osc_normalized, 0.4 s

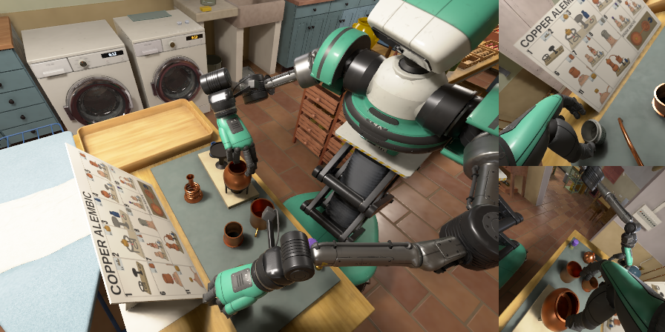R 481 -196 174, 0 0 -100, 15 99 0, 78, tips 15 1 125, 24 93 126, 6 94 126, -10 39 64, -21 39 59. L 705 43 87, 0 -1 -100, -87 50 0, 54, tips 15 -12 125, 24 -81 125, 6 -81 125, -10 -40 66, -21 -39 59. Camera 818 180 694, -48 -49 -73, -75 66 5

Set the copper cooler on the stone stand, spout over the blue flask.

[0.052, 0.507, -0.125, -0.009, -0.010, 0.147, -0.63, 0.000, 0.000, 0.000, 0.000, 0.000, 0.000, 0.000, 0.000, 0.000, 0.000, 0.008, 0.016, 0.000, 0.000, 0.000, 0.000, 0.000, 0.000, 0.000, 0.000, 0.000, -0.12, 0.000, 0.000, 0.000, 0.000, 0.000, 0.000, 0.000, 0.000, 0.000, 0.000, 0.000, 0.000, 0.000, 0.000, 0.000]
